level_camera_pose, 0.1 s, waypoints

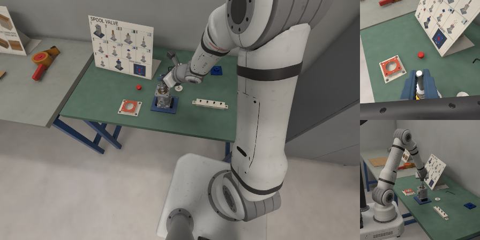R -91 544 522, -66 60 45, 57 0 82, 11. Camera 767, 0 88 47, 100 0 0
R477636381434560545557500582011

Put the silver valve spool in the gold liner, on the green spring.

R478645381434560545556500583000
